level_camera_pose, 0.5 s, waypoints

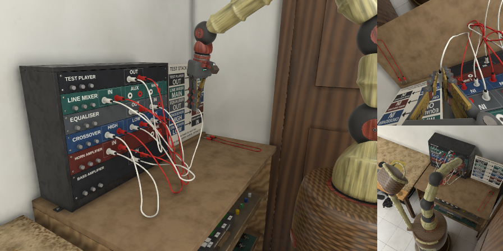R 25 195 1026, -13 98 16, -77 1 -64, 12. Base. Camera 461, 0 27 96, 100 0 0
R506549506487598516423501436012 B500500500

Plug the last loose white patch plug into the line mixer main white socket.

R487532489483598511447500415000
